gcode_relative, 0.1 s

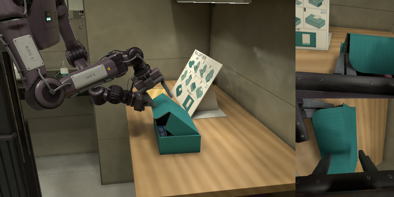R 535 -15 178, 53 2 -85, 85 3 53, 65. L 536 90 112, 96 4 -29, 4 -100 2, 2. Base. Camera 465 -1031 556, 1 94 -34, 100 -2 -3

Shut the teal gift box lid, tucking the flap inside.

T1 G91 G1 X0.0 Y0.3 Z0.0 A0.0 B0.2 C0.0 S64.8
T2 G91 G1 X0.0 Y0.0 Z0.0 A0.0 B0.0 C0.0 S3.3
